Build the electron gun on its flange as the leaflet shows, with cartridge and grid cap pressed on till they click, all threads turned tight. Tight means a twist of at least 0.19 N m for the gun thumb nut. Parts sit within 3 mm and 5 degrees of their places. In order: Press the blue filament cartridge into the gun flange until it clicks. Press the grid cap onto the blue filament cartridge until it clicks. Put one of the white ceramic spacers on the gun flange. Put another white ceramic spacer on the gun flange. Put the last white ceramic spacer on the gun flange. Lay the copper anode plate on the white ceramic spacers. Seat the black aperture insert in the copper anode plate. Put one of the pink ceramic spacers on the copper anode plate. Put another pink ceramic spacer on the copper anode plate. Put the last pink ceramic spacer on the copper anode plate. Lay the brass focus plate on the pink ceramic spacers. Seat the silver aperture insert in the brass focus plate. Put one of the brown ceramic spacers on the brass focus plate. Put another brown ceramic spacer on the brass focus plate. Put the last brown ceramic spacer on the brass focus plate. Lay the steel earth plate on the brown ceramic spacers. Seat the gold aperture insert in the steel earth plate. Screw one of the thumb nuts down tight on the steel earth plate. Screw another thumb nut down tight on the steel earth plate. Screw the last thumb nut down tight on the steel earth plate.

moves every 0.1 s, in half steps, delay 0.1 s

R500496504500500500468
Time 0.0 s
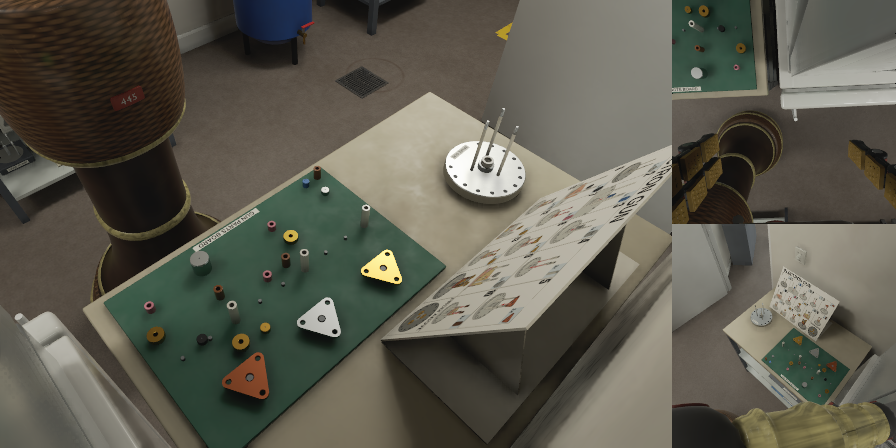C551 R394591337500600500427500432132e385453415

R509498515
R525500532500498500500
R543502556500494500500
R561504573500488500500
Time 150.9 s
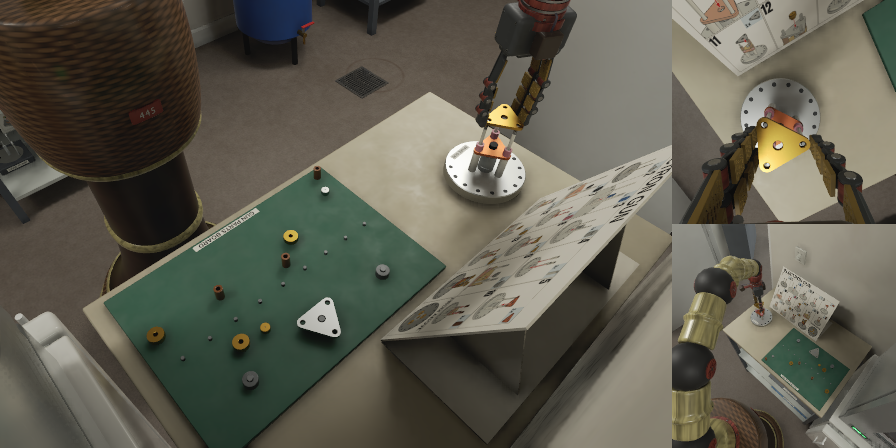C551 R573627413500600500404500474058e485502432

hold
hold
R496492500498500498500
hold
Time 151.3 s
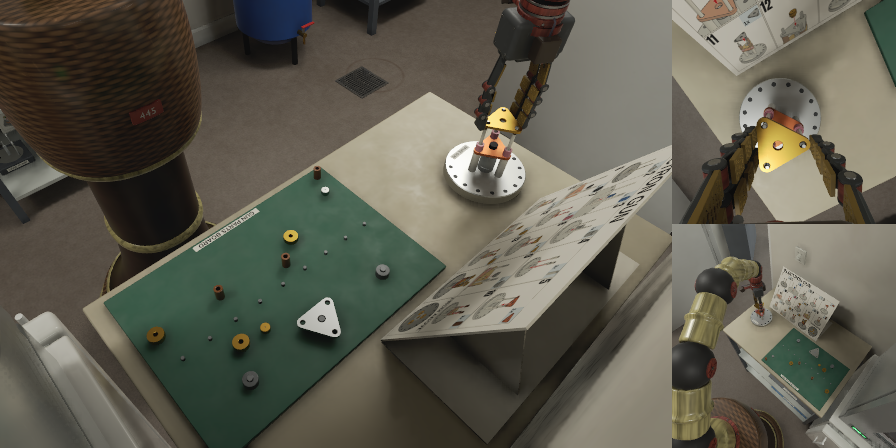C551 R573628413500600500404500473058e485502433

hold
hold
hold
R498514500
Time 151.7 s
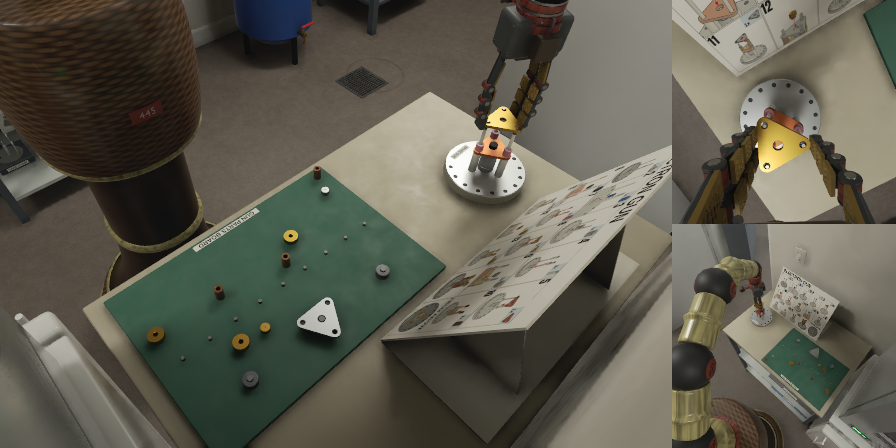C551 R573628413500600500404500473058e485502433

R498530500
R498540498
R498536498
R498528500
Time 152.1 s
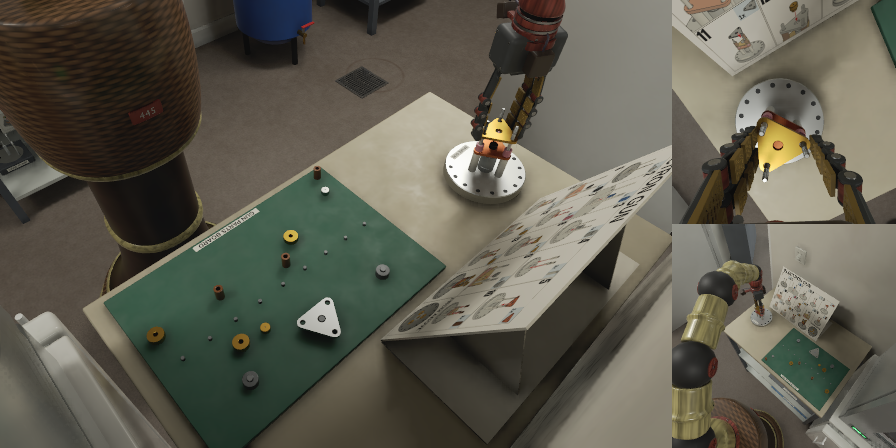C551 R573635413500600500404500473058e486506432

R498516500
R498504500
hold
hold
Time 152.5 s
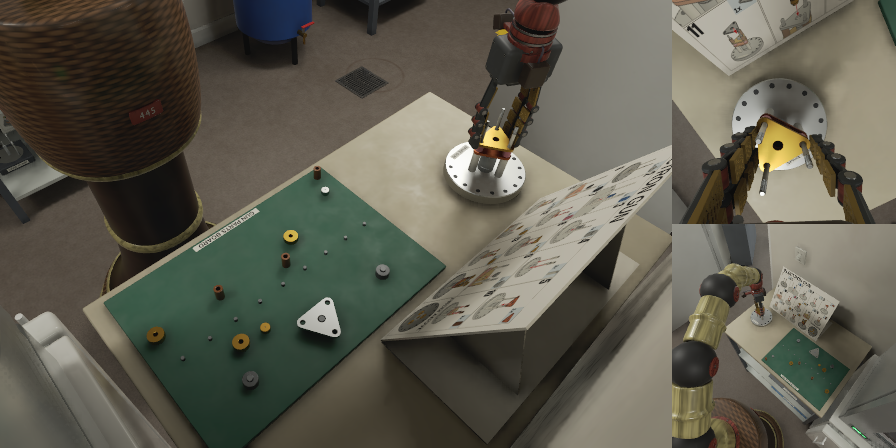C551 R573639413500600500404500473058e488509432

R496496500
hold
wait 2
R496494500
hold
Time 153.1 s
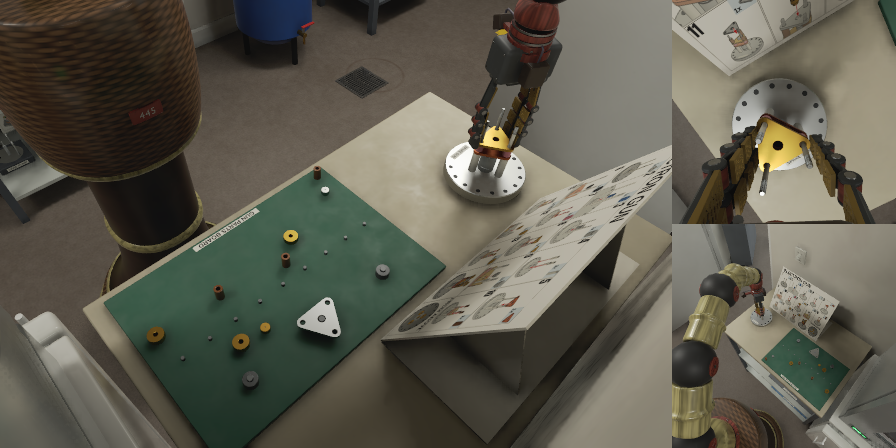C551 R573639413500600500404500473058e487509432

hold
hold
R496496500500500500510
R496496500500500500508
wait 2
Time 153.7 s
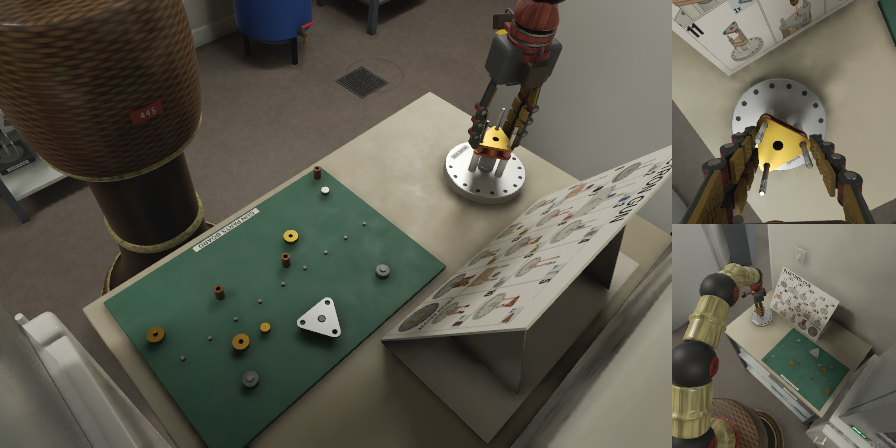C551 R573639413500600500404500473058e487509432

hold
hold
hold
hold
R498478500
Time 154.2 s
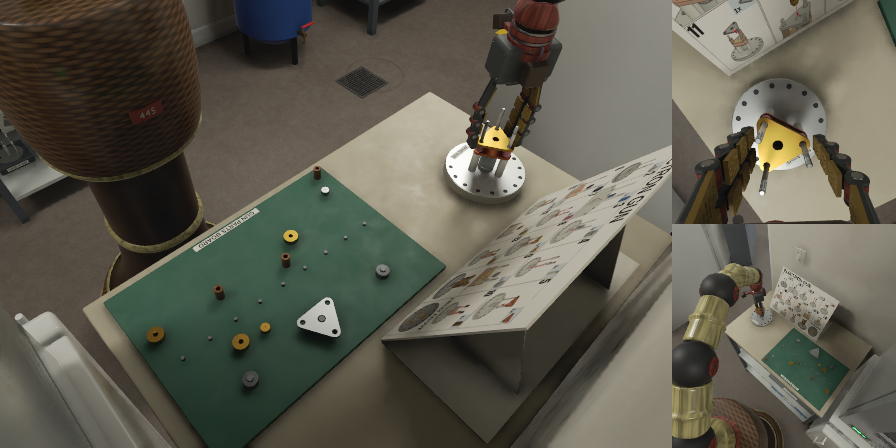C551 R573639413500600500404500473066e487509432

R498456500500500500461
R498430500
R492418499
R478426496500498500500
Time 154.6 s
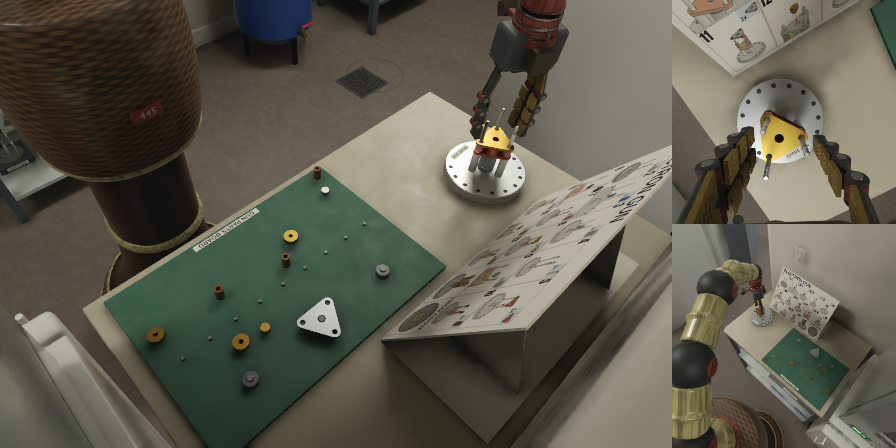C551 R573631413500600500404500473066e485504433

R457450492500496500500
R429482486500490502500
R408506480500484502500
R398522479502482502500
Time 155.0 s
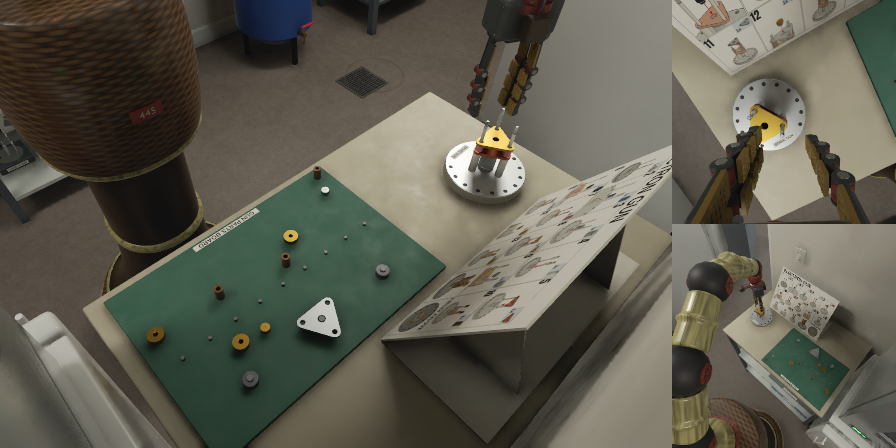C551 R562621411500600499405500468041e476489432

R398524479502480500500
R398526481500480500500
R398526481498480502500
R398526481500480502500
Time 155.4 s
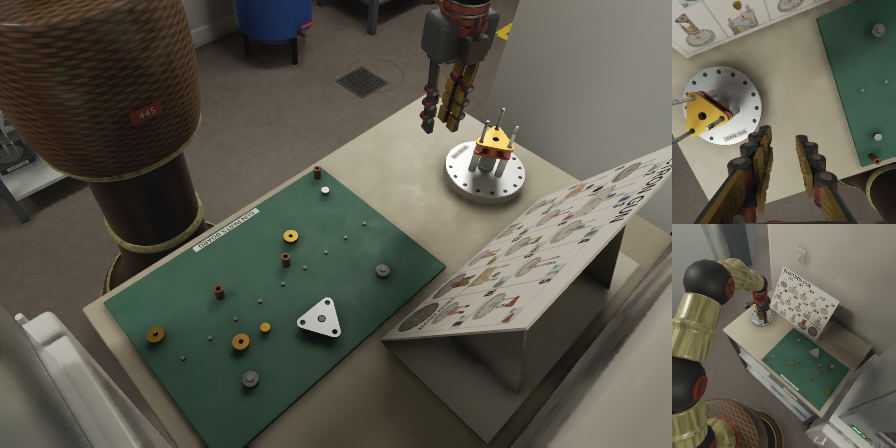C551 R540628406501600500411501454027e467483428

R398526479500480502500
R398528479500480502500
R398528481500480500500
R400530481500480500500
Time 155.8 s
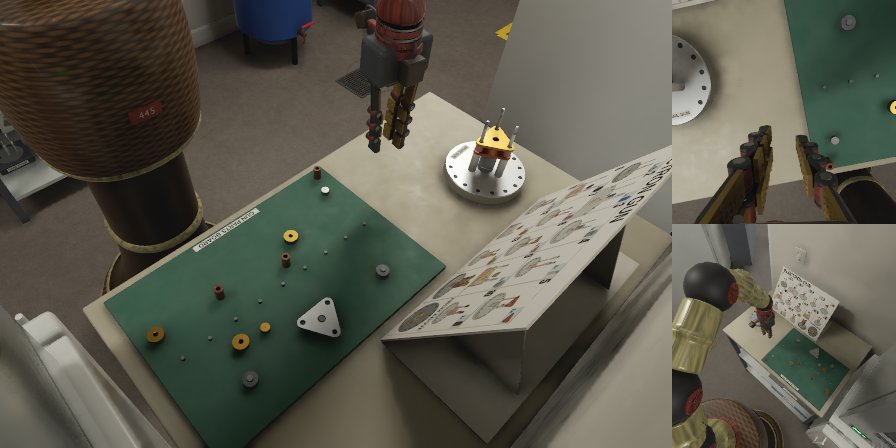C551 R518634402500600500419500441027e460479424

R406534482500482502500
R430546486498486502500
R457552492498492500500
R480544498
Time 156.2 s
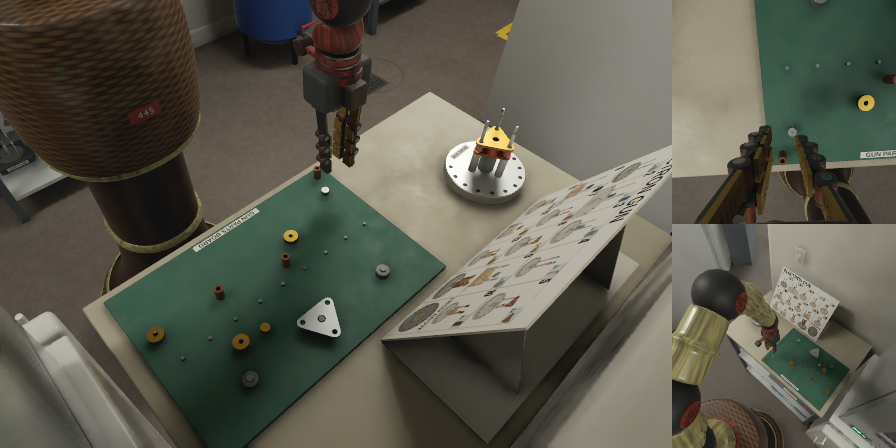C551 R501644398500600500427500432027e458483419

R492528499
R498510500
R496500500500500500500
hold
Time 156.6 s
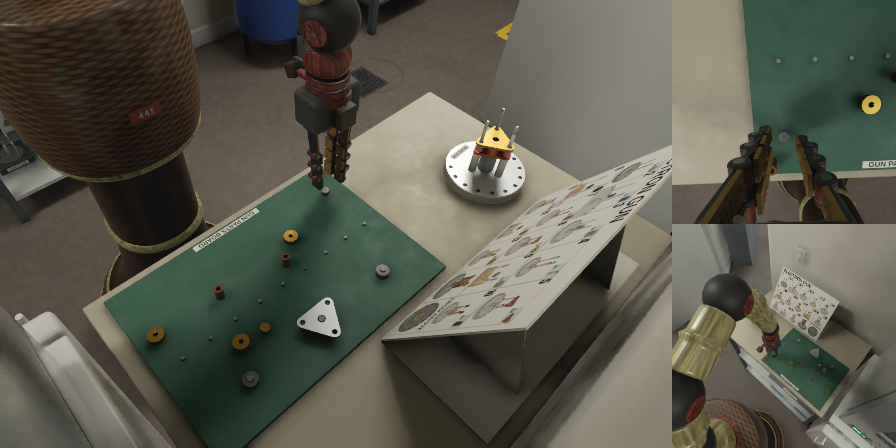C551 R500650398500600500427500431027e459485418

hold
R498516500
R496532502
R494534503
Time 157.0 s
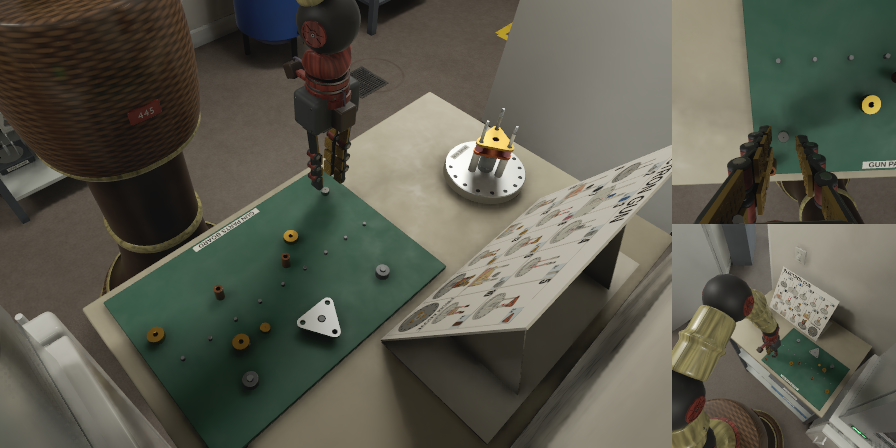C551 R500652398500600500427500431027e461489417

R496522500
R496510500
hold
hold
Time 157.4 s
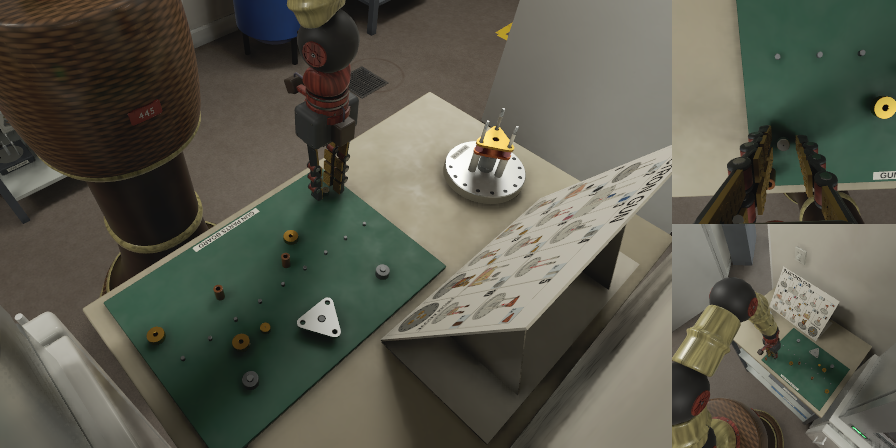C551 R499657398500600500427500431027e462491416

R498496500500500500473
hold
hold
R498496500
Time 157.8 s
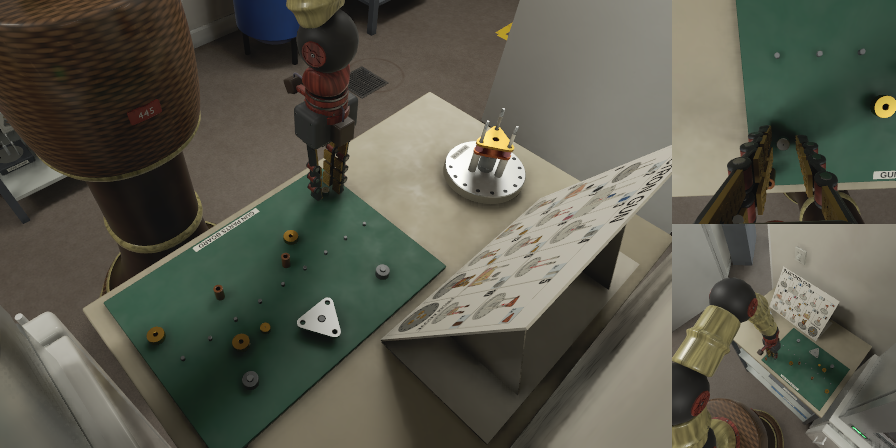C551 R499657398500600500427500431027e463491416

hold
hold
hold
hold
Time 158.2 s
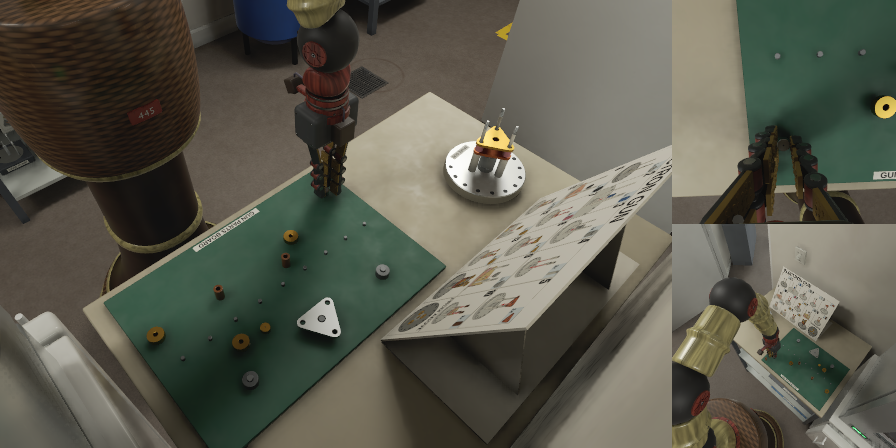C551 R500657398500600500427500431013e462491417

hold
hold
hold
hold
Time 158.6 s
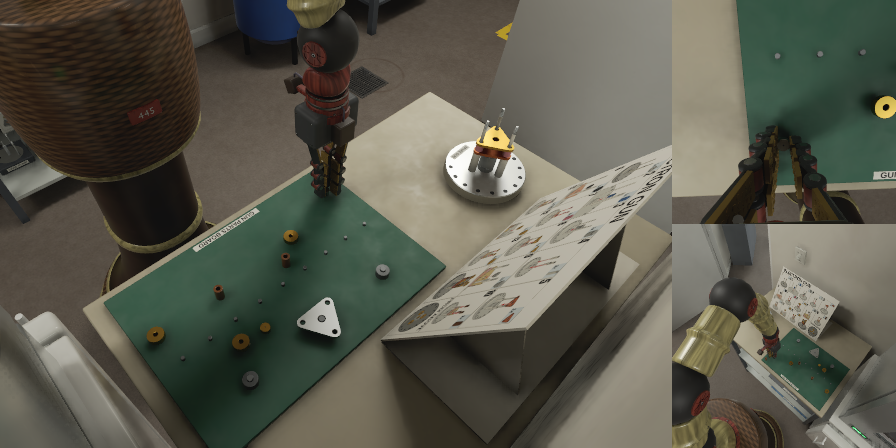C551 R500657398500600500427500431012e463491416

R498474500
R500450502
R514428505500496500500
R529418507500490500500
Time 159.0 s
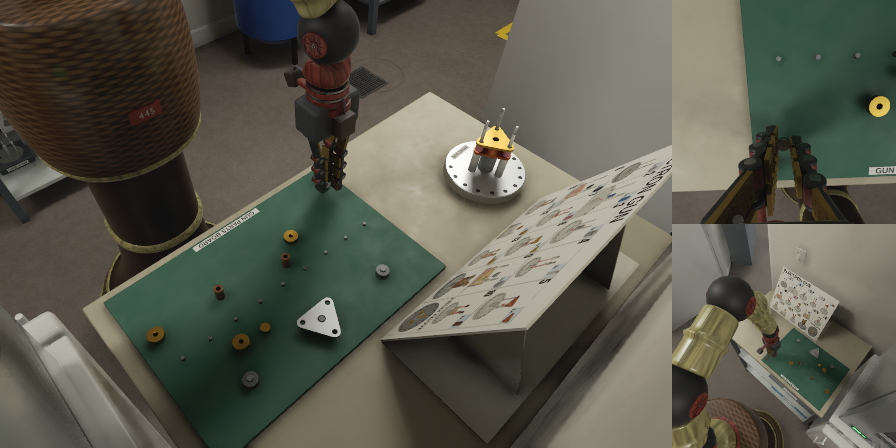C551 R500650398500600500427500431012e459485419

R555420509500486500500
R573434514502482502500
R586452516502478502500
R590462518500478500500
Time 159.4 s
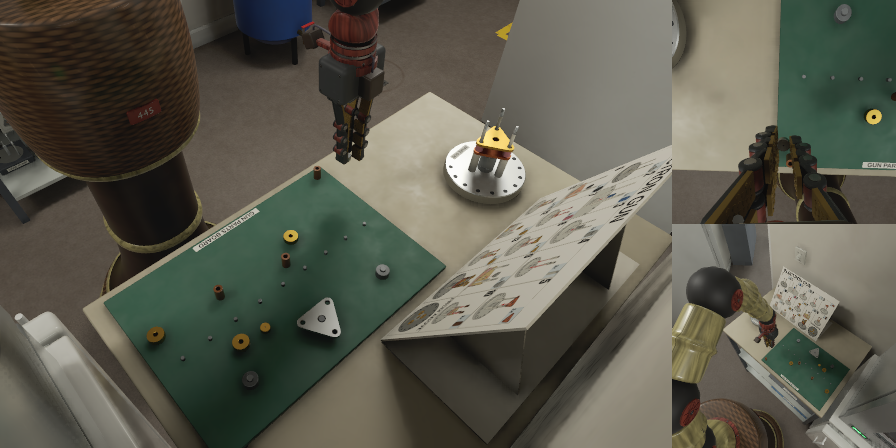C551 R513635401500600500436500423012e460479424

R590466518500480498500
R590466520500480498500
R590468520500480498500
R592470520500478498500
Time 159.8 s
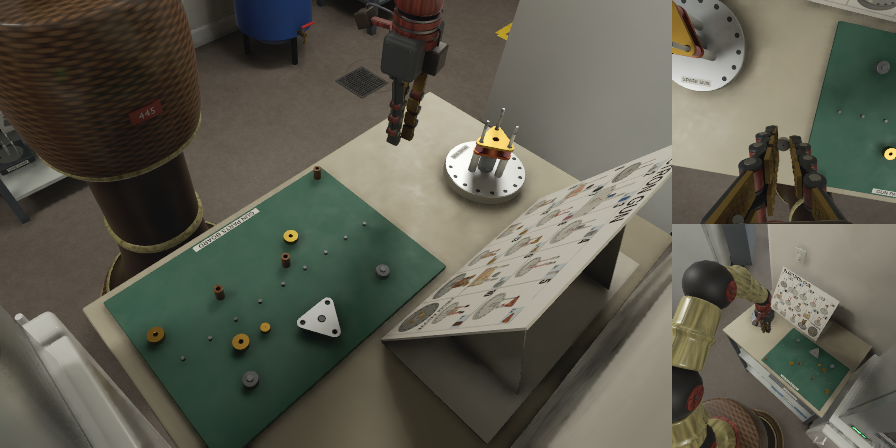C551 R534628405499600500449499414012e467482428

R592470518502478498500
R592470518502480498500
R592470518500480498500
R588470518500480498500
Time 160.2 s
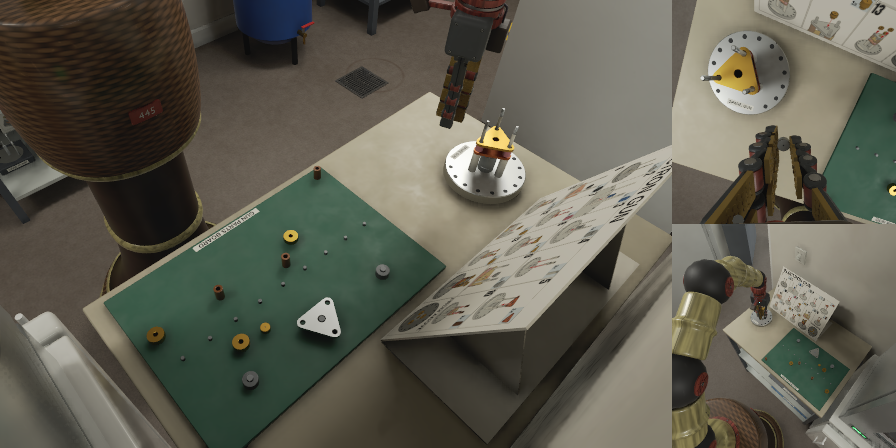C551 R555623409499600500463500407012e476489431

R578472517500484498500
R566480514500488498500
R545498510
R529516507500496498500
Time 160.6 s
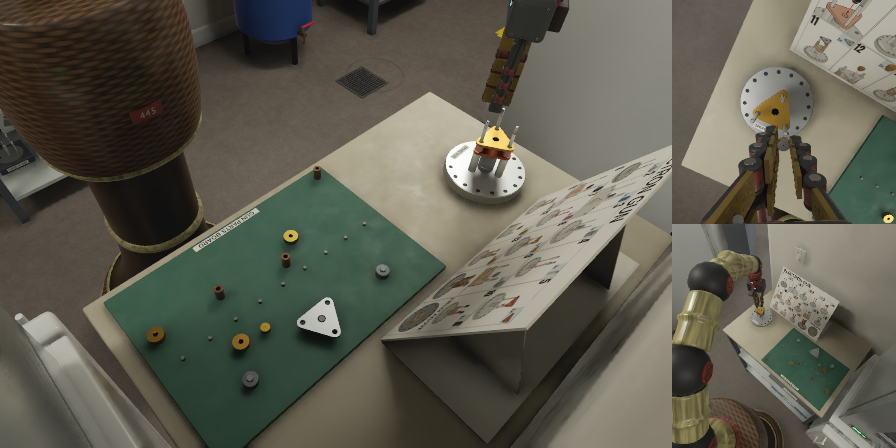C551 R570619412499600500473499404012e481495433

R512524503
R502520502
R496508500
hold
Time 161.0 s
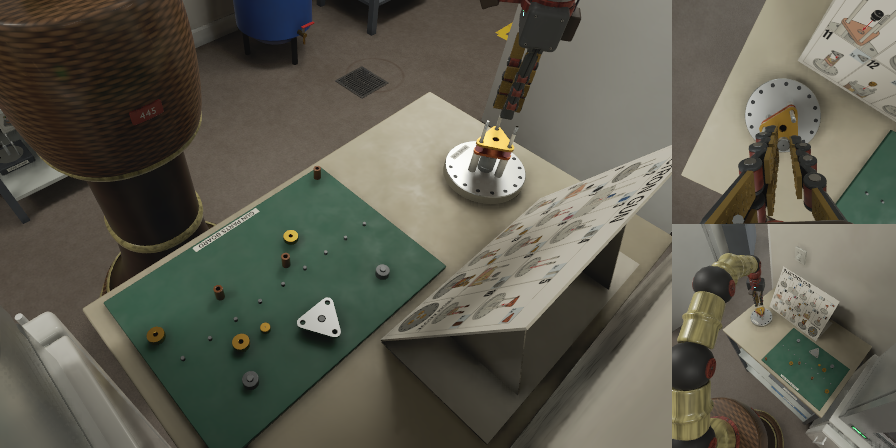C551 R575624413500600500475500403012e485501433

R496496500
hold
R498500500
R496516500502498500500
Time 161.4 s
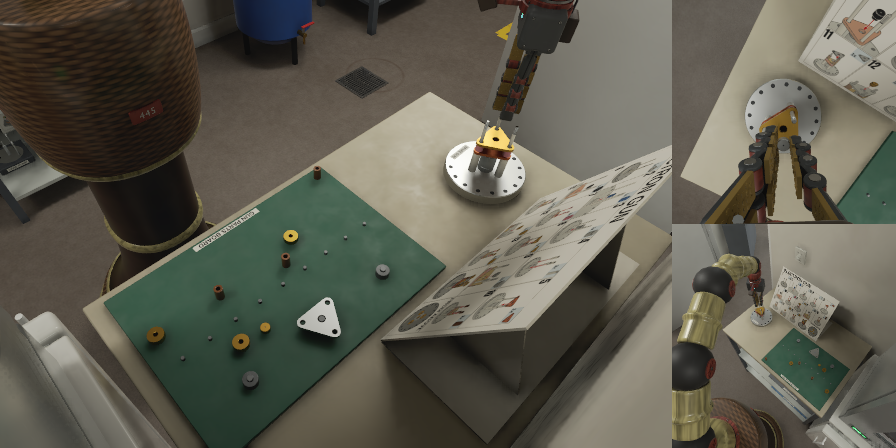C551 R575624413500600500475500403012e485501433

R496534500502494500500
R496544500
R498540500
R496528500
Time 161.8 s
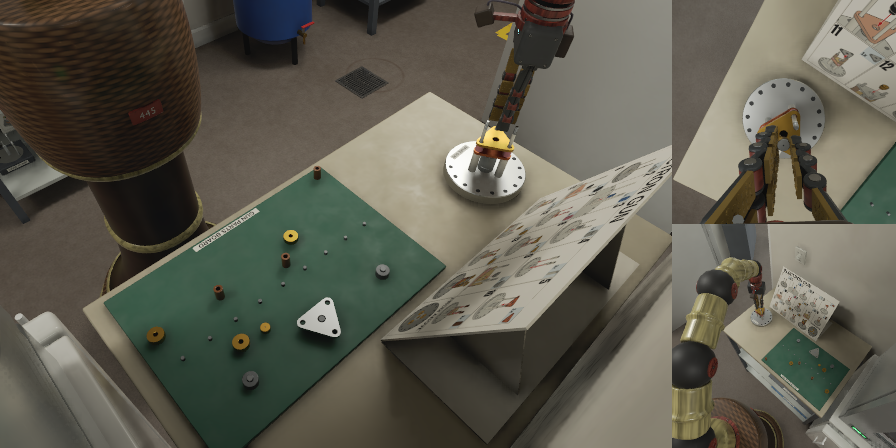C551 R575632413499600501478500403012e487507432

R496514500
R496508500
R496508500
hold
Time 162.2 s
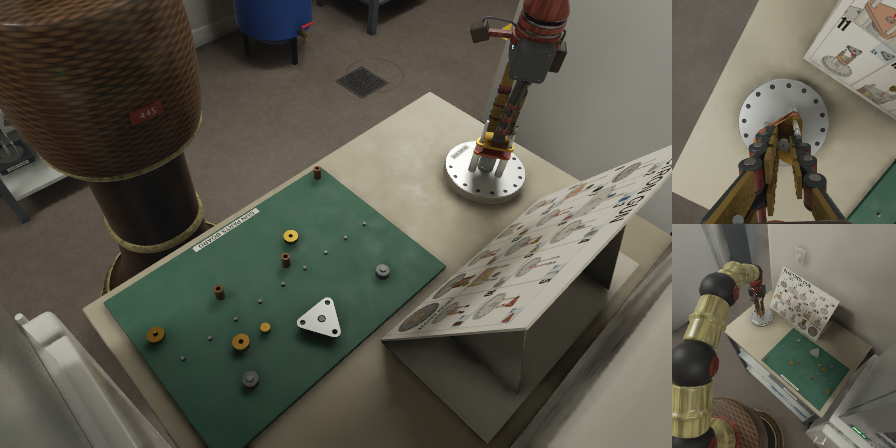C551 R575636413500600500478500403012e488509432

hold
R498500500
hold
R496496500
hold
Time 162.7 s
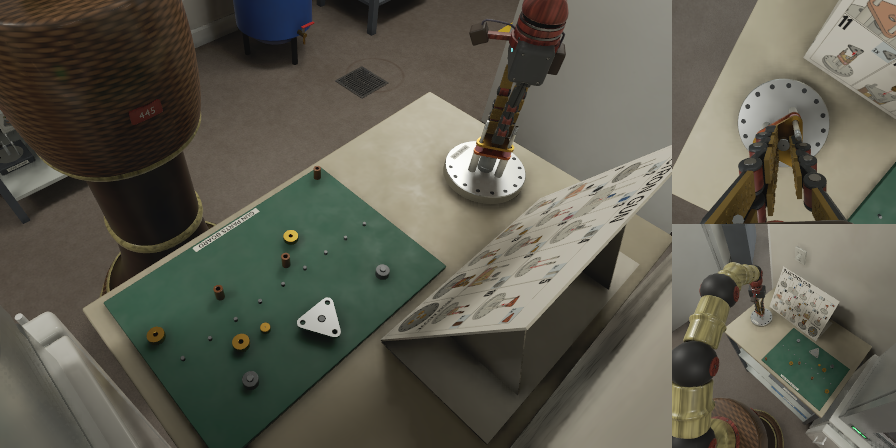C551 R575637413500600500477500403012e488510432

hold
hold
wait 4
R496496500500500500510
R496496500500500500508
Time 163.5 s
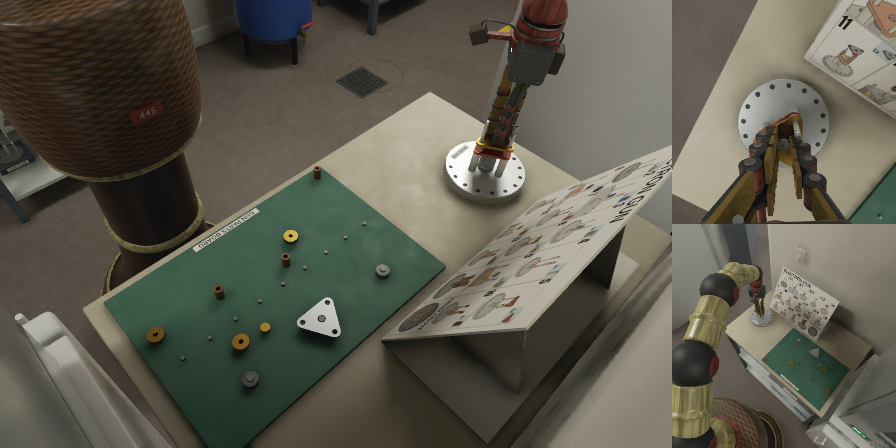C551 R575637413500600500478500403012e488509432

hold
hold
hold
R496494500
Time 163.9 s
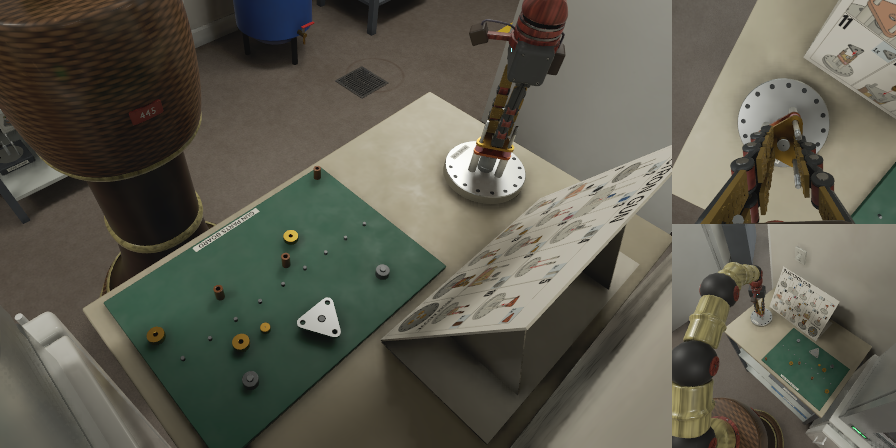C551 R574637413500600500478500403020e488509432

hold
hold
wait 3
R498478500
R498458500500500498506
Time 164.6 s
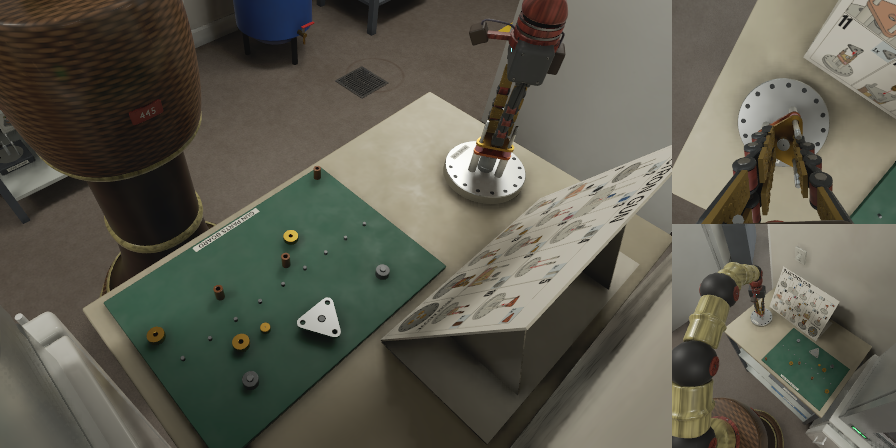C551 R574636413499600500478500403021e487508432

R496434500
R488424499
R468436497
R442462497500504502500
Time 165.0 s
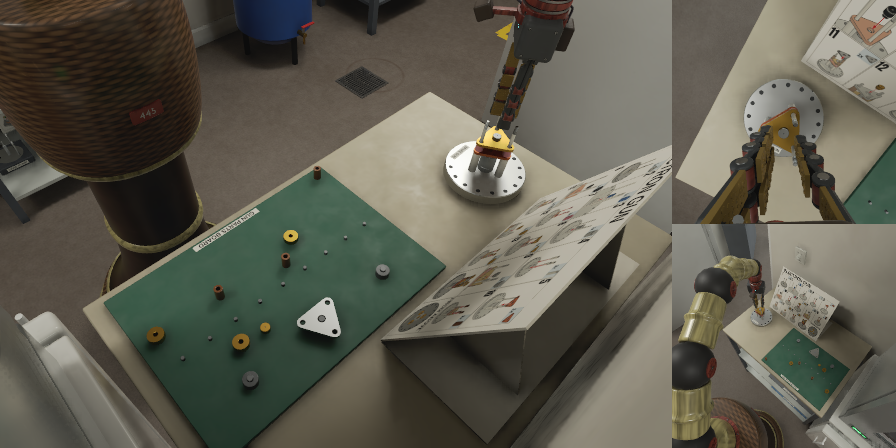C551 R573623413501600500478500403027e482497433

R417492497500508502500
R403512495500512500500
R395524493500514502500
R395524493500514502500
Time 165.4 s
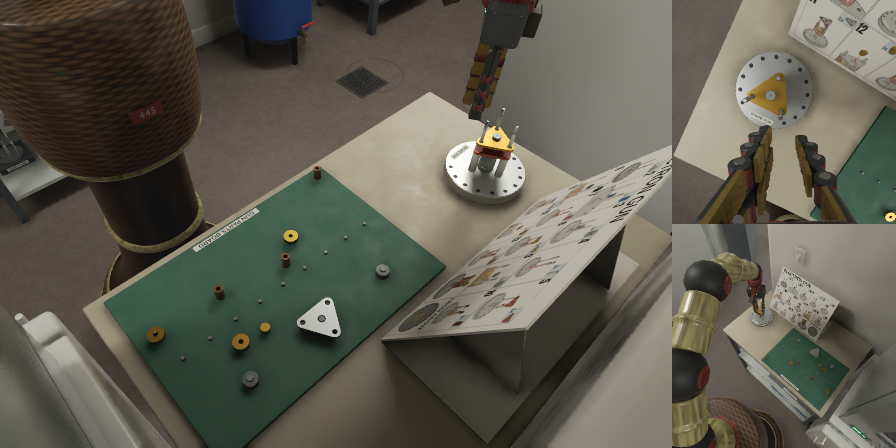C551 R558622412501600500472500404027e476489432

R395524495500514502500
R395526495500514502500
R395526495500512502500
R395526495500512500500
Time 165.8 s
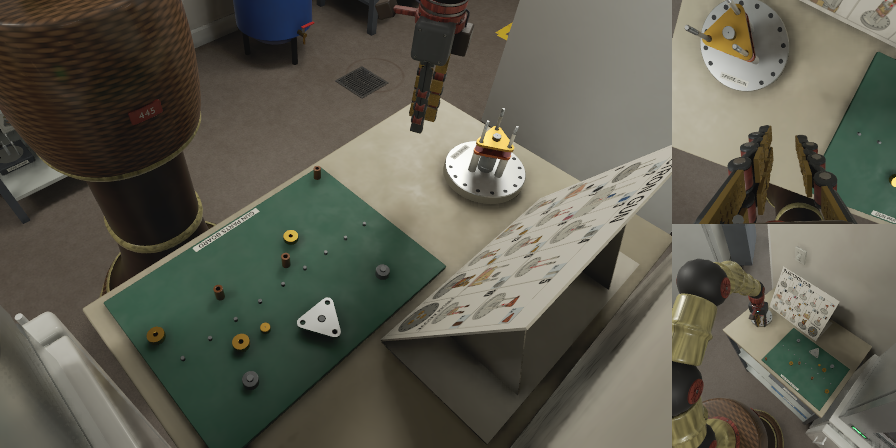C551 R533630411500600500461500408027e465480430

R395524495500514500500
R395524495500514502500
R397524495500512502500
R401528495500512502500
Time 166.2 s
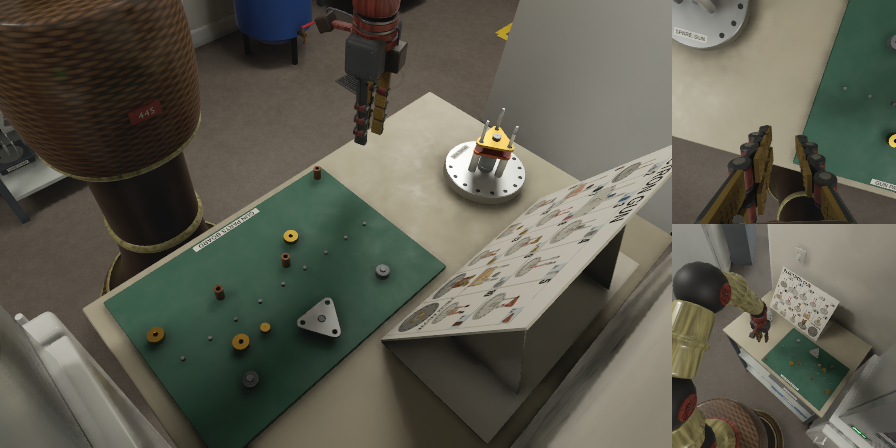C551 R511636410500600500452501412027e457477428

R421536495
R446542497498504500500
R470536499
R486526501
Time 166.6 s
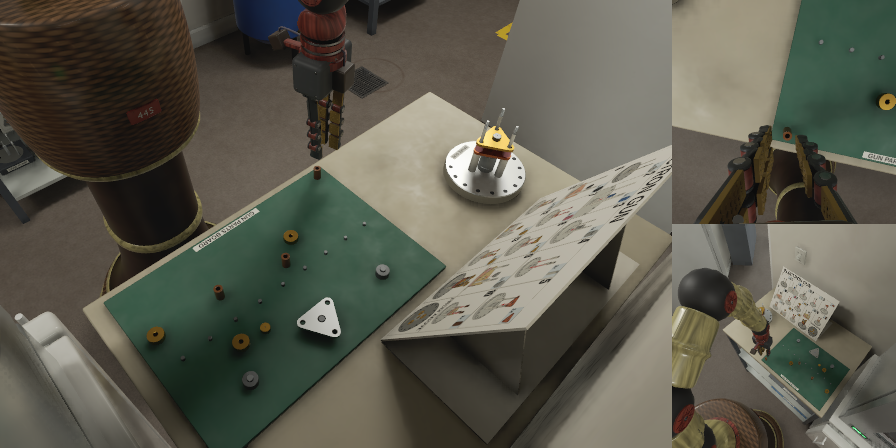C551 R496644409501600500448500415027e457480425

R496510500
hold
R496496500
hold
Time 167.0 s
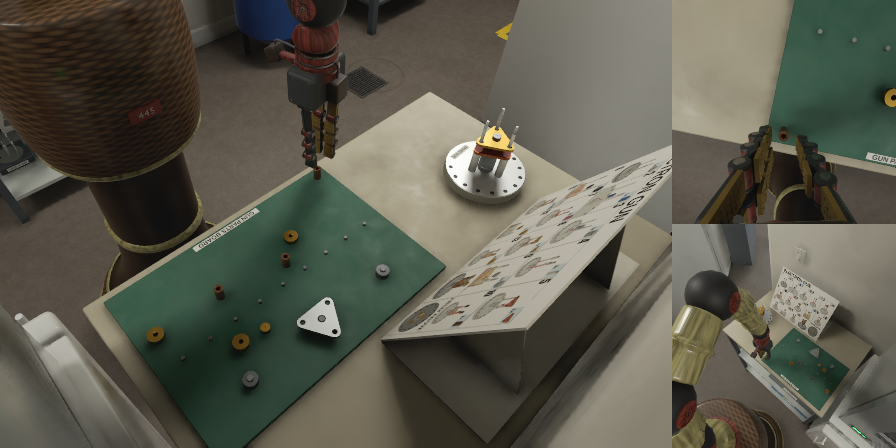C551 R496647409500600500448500415027e457481425

R498500500
R498510500
R498524500
R496530500502500502500
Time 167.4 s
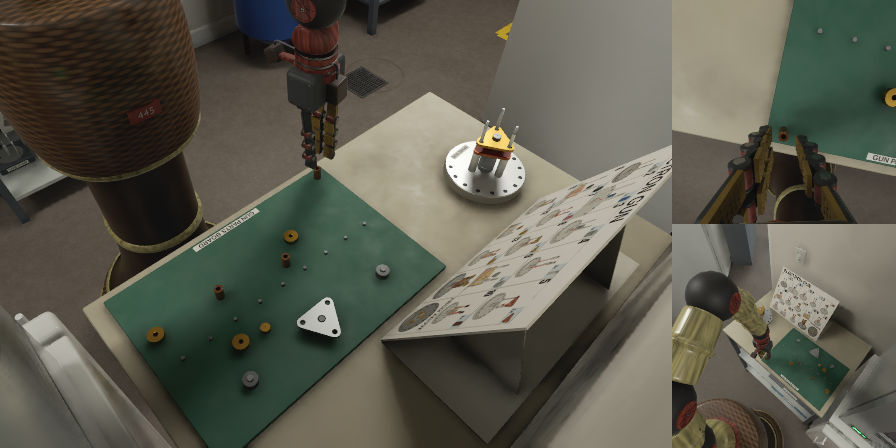C551 R496649409500600500448500415027e459484424

R498528500
R498520500
R496514500
hold
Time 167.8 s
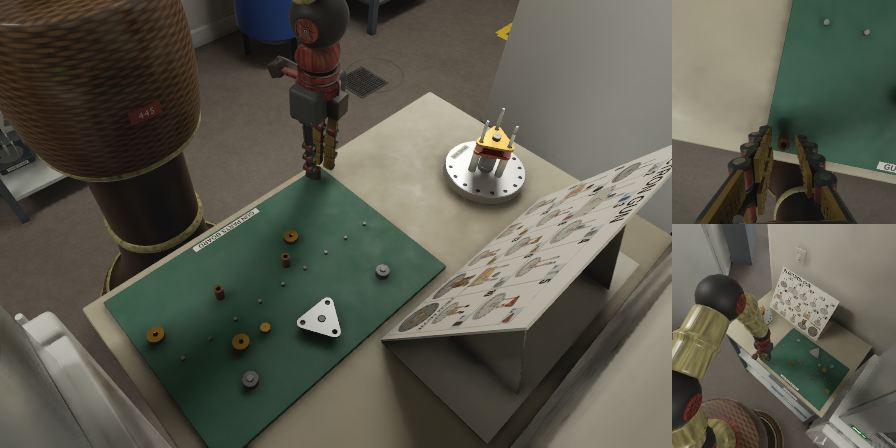C551 R496655409499600501448500415027e462488423

hold
R498496500
R498496500500500498474
hold
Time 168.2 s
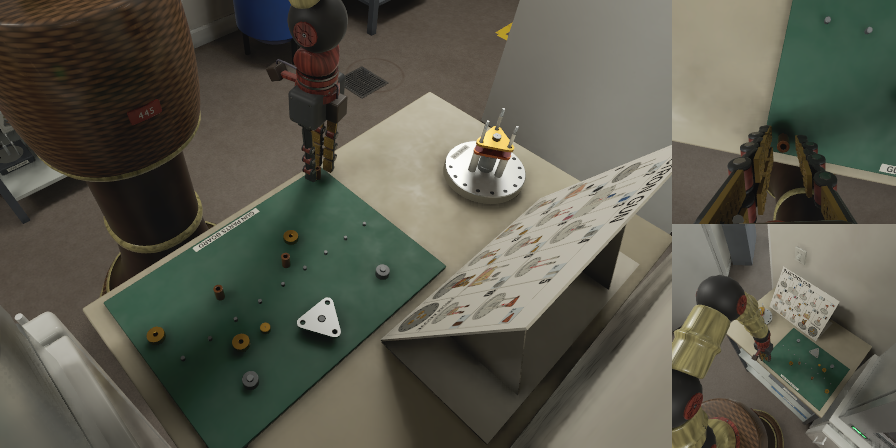C551 R495656409500600501448500415027e462488423

hold
hold
hold
hold
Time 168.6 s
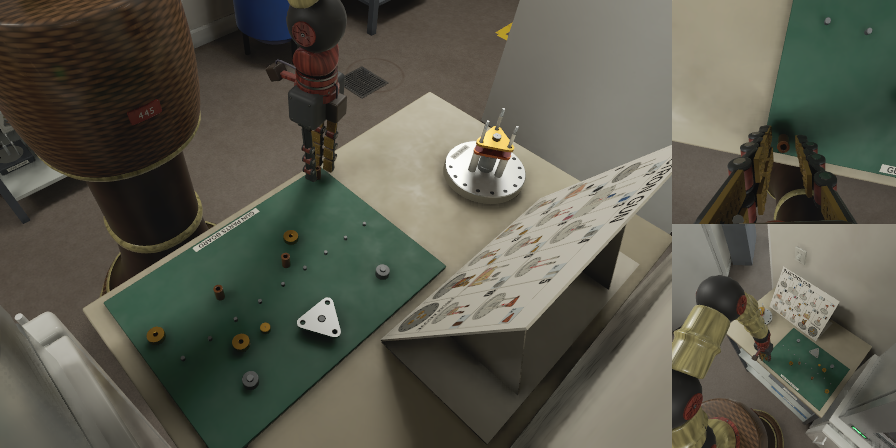C551 R496656409500600500448500415022e462488423

hold
hold
hold
hold
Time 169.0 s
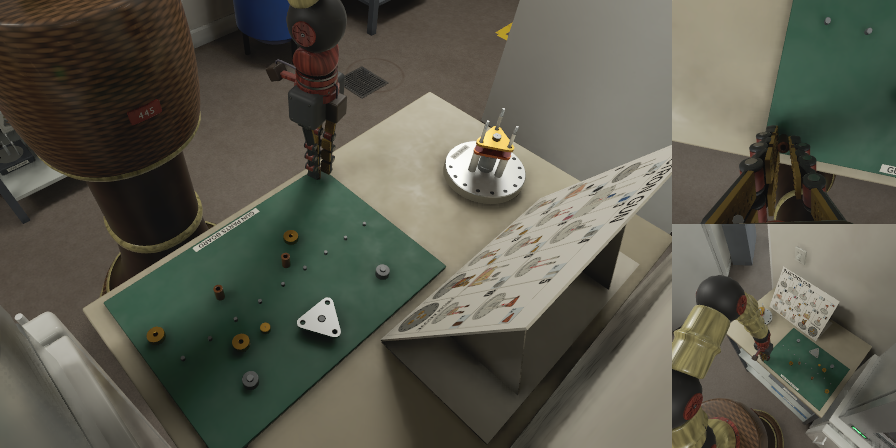C551 R496656409500600500448500415011e462488423

hold
hold
R498474500
R504448500
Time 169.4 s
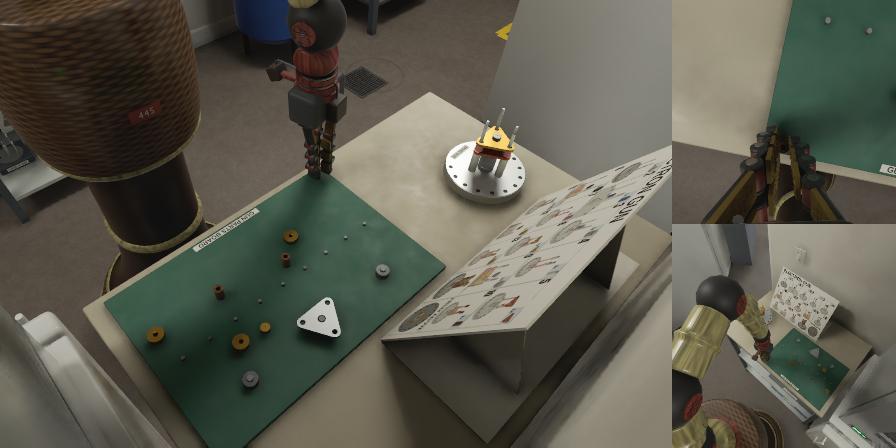C551 R495656409500600501448500415010e461487423

R522426500
R542418500
R566424500
R584438499
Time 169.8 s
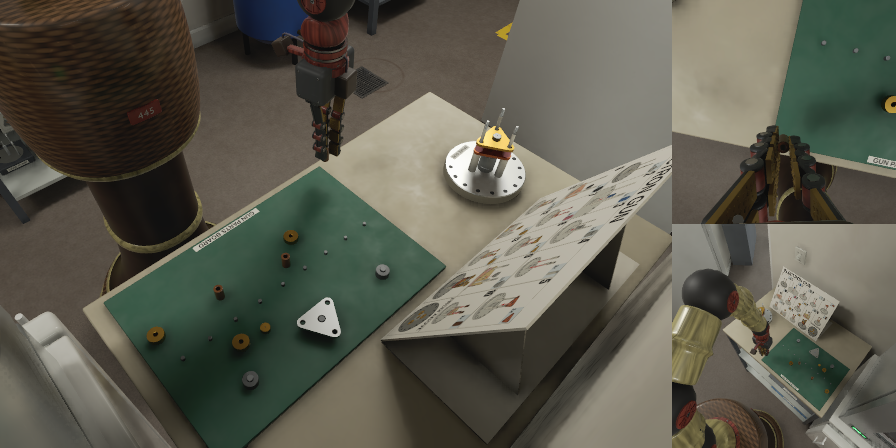C551 R502640409501600500448500415010e457477427

R596452497
R598462499
R598466499
R598468499
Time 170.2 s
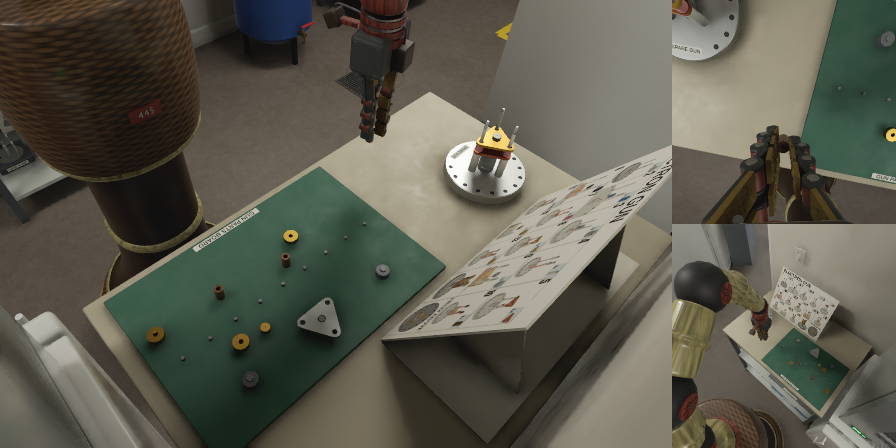C551 R524631409499600501448500415010e463479429

R598468499
R598468499
R598468499
R598468499
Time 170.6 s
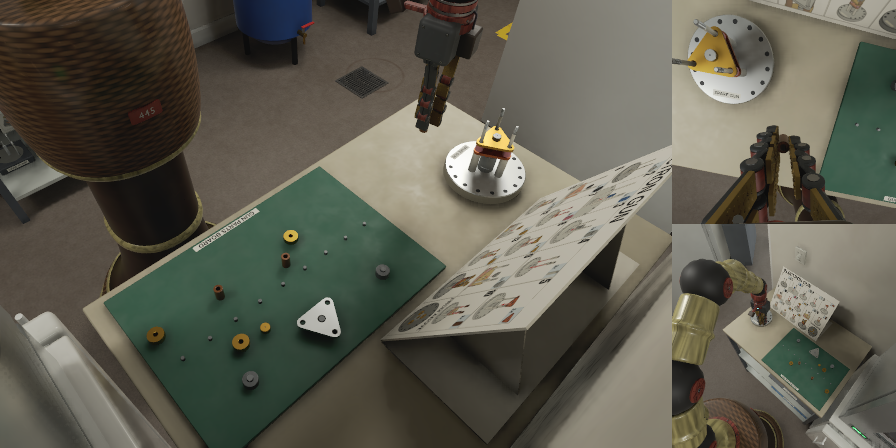C551 R546624408499600501448500415010e472486430

R598468499
R596468499
R586472500
R574478499
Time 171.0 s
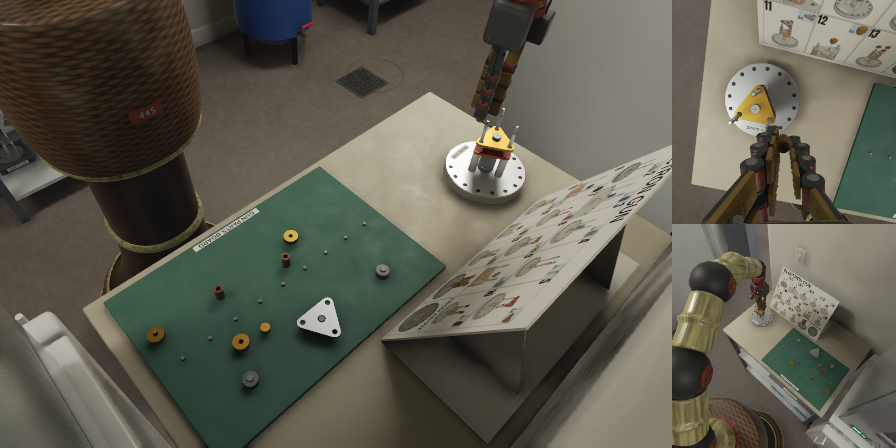C551 R568618408499600501448500415010e481495430

R552496499
R534514499
R514524501
R504520500
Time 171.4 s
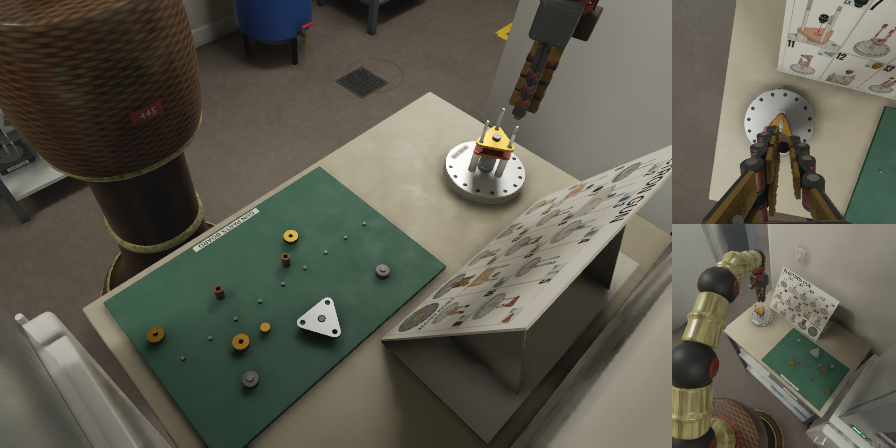C551 R578619408499600501448500415010e486503430

R496510500
hold
hold
hold
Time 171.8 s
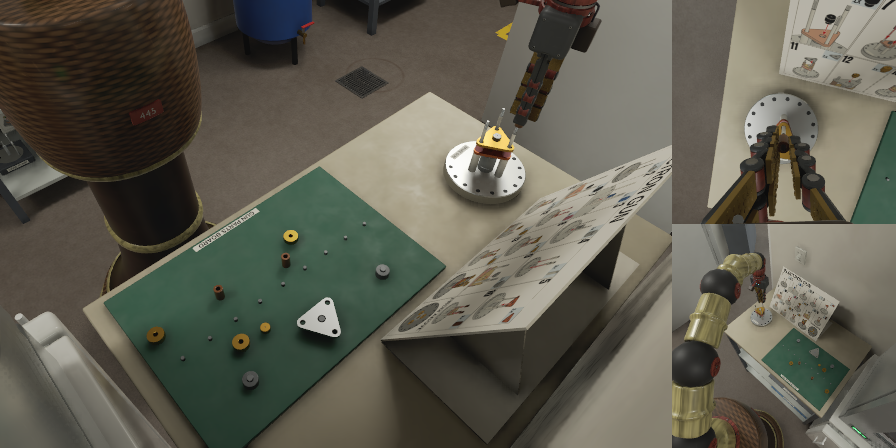C551 R579622408500600501448501415010e487505430

R498500500
R498502500498500500500
R496504500
R496502500
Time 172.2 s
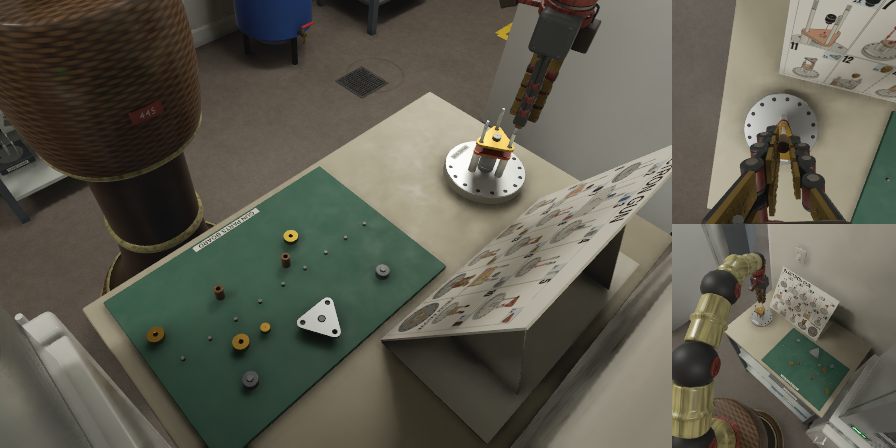C551 R579623408500600500448500415010e487506430

R496506500
R496510500
hold
R496512500
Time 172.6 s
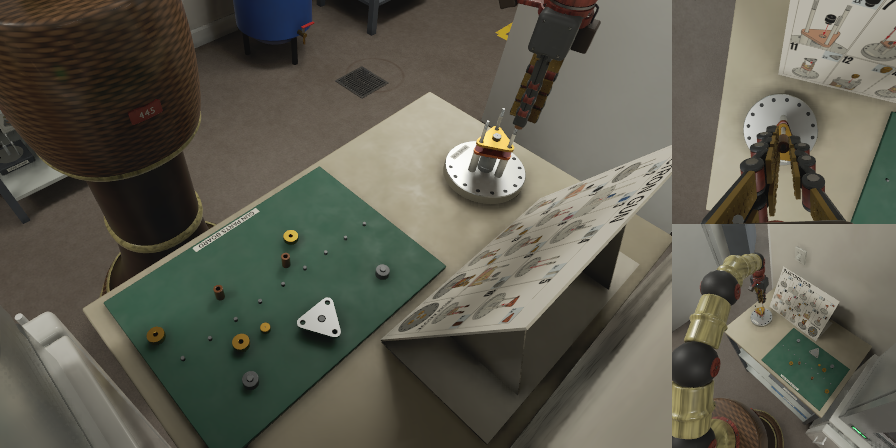C551 R580623408500600500448500415010e487507430

hold
hold
R496506500
R496500500
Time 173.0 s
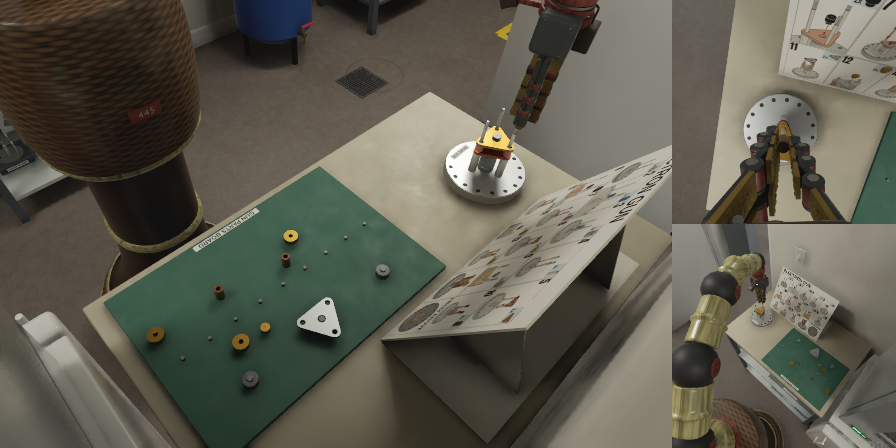C551 R580623408500600500448500415010e488507430

hold
R496500498
R496502500
R494502505
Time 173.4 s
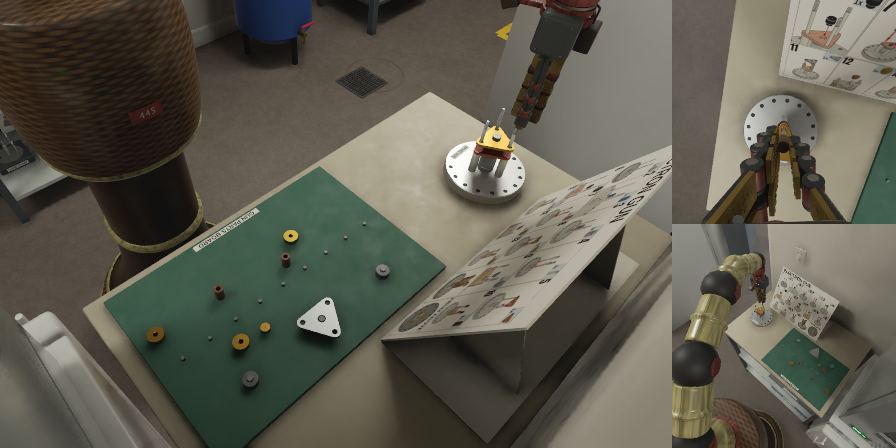C551 R580623408500600500448500415010e487507430

R492502505
R490502505
R488502503
R488502499
